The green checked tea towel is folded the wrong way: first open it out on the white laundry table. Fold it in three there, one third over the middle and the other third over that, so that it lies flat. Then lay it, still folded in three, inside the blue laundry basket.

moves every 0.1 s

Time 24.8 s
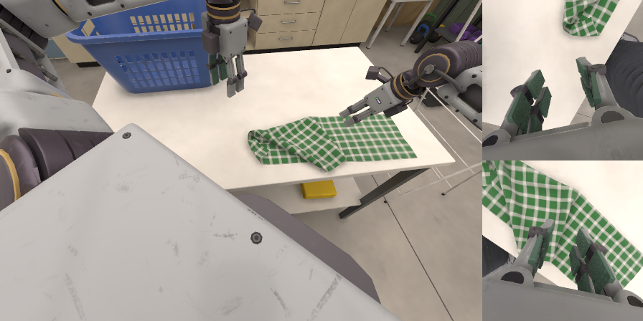C558 R588606357479592535586500552038e629561241 L491579357498600503572504431050e394537338

R558511494498491499500 L543514477499486499500
R556512495499492499500 L543514477499487499500
R555512495500493499500 L542513478500488498500e541468514
R555512495500492499500 L542514478500487498500e544470513
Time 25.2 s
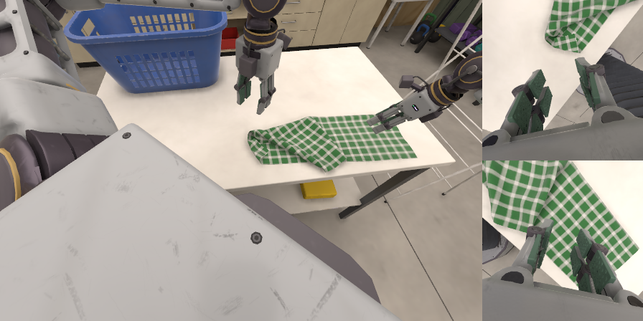C558 R611611356476592530579501561039e630563237 L509586348498600502584503446050e409524345

R555513495500492499503 L543513478500487499497e548475513
R554513495500492499500 L543514478499488499500
R553513495500493499504 L542514478499488498500
R548511496500493499500 L539512479499488498500
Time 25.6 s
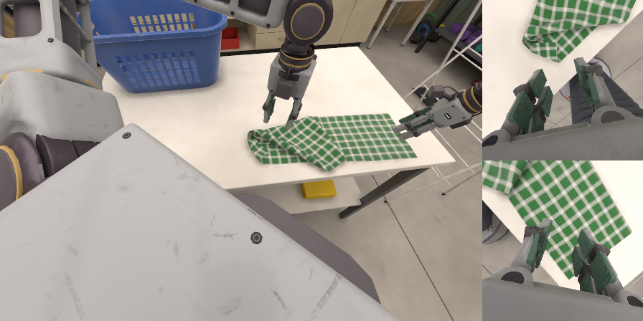C558 R634617355473593527571500570043e628564240 L526592340499600501593502462047e429515350

R539509496500494500500 L536511481500489499500
R532506497500495499500 L534511482500490499500e544496504
R525504497500497499500 L534511482500490499497
R517503498500498499500 L532510484499490498500
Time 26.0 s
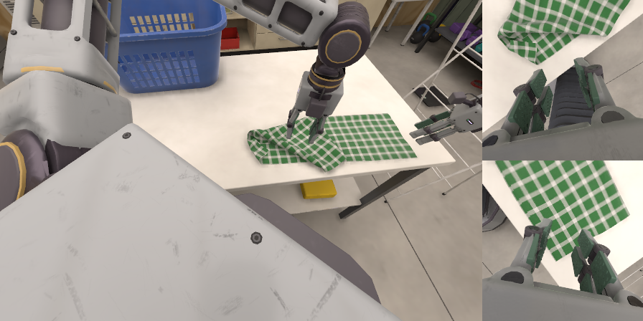C558 R649620354471593525566501575043e623563248 L541597333498600501597502477045e447511351

L524507488499493498500
R501499498 L515503492500496499500
L506500496
hold
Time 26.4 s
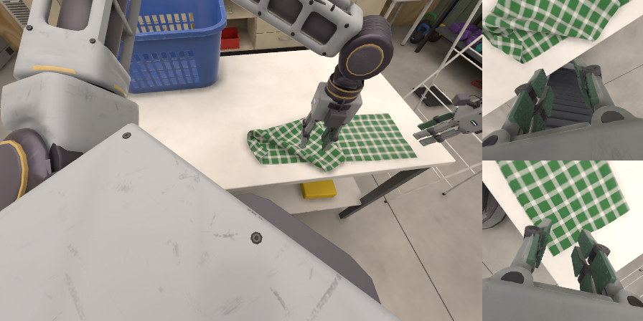C558 R651621354471593524565500576043e621563250 L548600329499600500599501485044e455510350

hold
R498498499
hold
hold
